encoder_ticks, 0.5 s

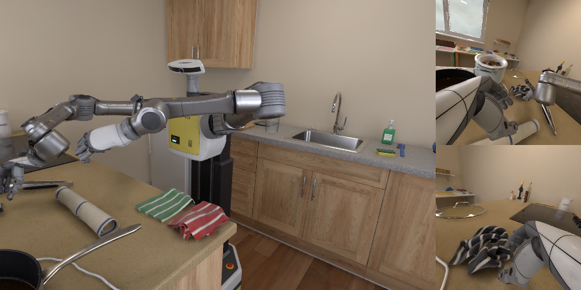R joints 93 31 -84 60 -129 91 -47, 824 -136 977, 47 0 -88, 23 -96 13, 46, tips 13 20 134, 25 82 135, 6 82 136, -12 83 131. L joints 102 80 -91 114 118 -24 53, 652 156 1152, -13 -76 -64, -99 17 0, 34, tips 15 -26 134, 25 -76 135, 7 -76 135, -11 -76 131. Torso joints 664. Base. Camera 1016 894 1400, -77 -58 -28, -61 79 4
3109,2398,1090,2734,575,3081,1518,46,13,20,134,25,82,135,6,82,136,-12,83,131,3207,2963,1010,3343,3392,1773,2652,34,15,-26,134,25,-76,135,7,-76,135,-11,-76,131,664,0,0,2048

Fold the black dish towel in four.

3083,2362,1085,2662,557,3035,1507,46,13,20,134,25,81,135,6,82,136,-12,82,131,3207,2963,1011,3343,3393,1773,2651,34,14,-25,134,25,-76,135,7,-76,135,-11,-77,131,664,0,0,2048
